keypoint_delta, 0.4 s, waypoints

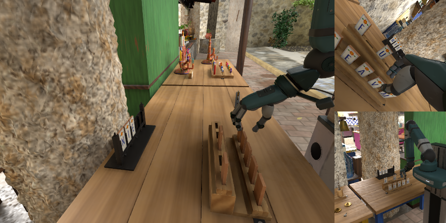R 232 273 450, -6 98 19, -98 -9 18, 30, tips 15 24 124, 21 69 126, 4 69 125. Base. Camera 387, -2 43 90, 100 4 0

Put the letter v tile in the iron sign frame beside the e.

R498512500490499502510501498t500505500i500494500m500495500 B500500501
